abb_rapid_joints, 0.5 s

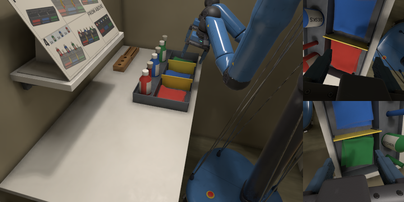R joints 3 3 120 10 -111 -111, 473 -204 197, 22 15 -97, 90 36 26, 85. L joints -44 6 116 -13 -112 -31, 400 -26 197, 26 4 -97, -90 -36 -25, 85. Torso joints 767. Base. Camera 13 932 704, 43 -66 -62, -83 -56 3
T_ROB_R: MoveAbsJ [3.5,3.4,119.6,9.8,-110.6,-111.1], vmax, fine, tool0;
T_ROB_R: g_MoveTo 85.4;
T_ROB_L: MoveAbsJ [-43.7,6.0,116.2,-13.0,-112.4,-30.9], vmax, fine, tool0;
T_ROB_L: g_MoveTo 85.2;
Set_torso [767.1];
Set_base [0.0,0.0,0.0];

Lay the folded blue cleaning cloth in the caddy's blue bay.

T_ROB_R: MoveAbsJ [3.8,2.9,120.4,10.0,-110.7,-111.4], vmax, fine, tool0;
T_ROB_L: MoveAbsJ [-44.3,5.9,116.6,-13.3,-112.7,-30.5], vmax, fine, tool0;
Set_base [-34.0,-22.0,0.0];
